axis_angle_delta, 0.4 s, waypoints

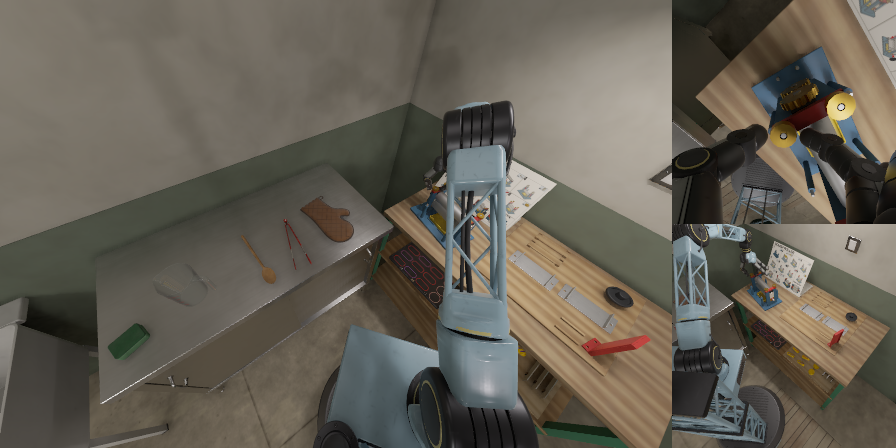R 905 12 1054, 1 0 -100, 14 -99 0, 35, tips 0 -30 176, 30 124 158, 0 28 178, -30 118 163. Base. Head 17 52. Camera 28 248 1769, 59 17 -79, 29 -96 1

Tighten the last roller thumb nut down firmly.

position: 0.0 0.0 0.0; rotation: 0.00 0.00 1.00 42.1; gripper: 3.4; thumb: 0.0 0.0 0.0; index: 0.0 0.1 -0.1; middle: 0.0 0.0 0.0; ring: 0.0 0.6 -0.5
base: 0.0 0.0 0.0
head: -0.1 0.0
